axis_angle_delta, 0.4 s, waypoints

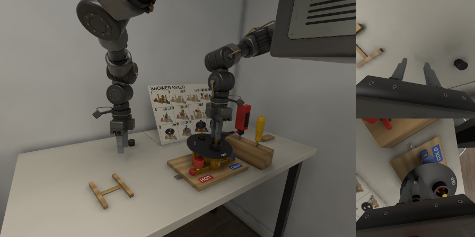R 416 -14 115, 0 0 -100, -98 20 0, 18. L 594 296 62, 0 -1 -100, 81 -59 1, 44. Base. Camera -74 506 386, 79 -54 -29, -56 -83 4

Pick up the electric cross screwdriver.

right position: 0.1 -0.7 2.5; rotation: 0.00 0.01 1.00 4.0; gripper: 2.5
left position: 0.0 0.0 0.0; rotation: 0.17 0.52 0.84 0.5
base: 0.0 0.0 0.0
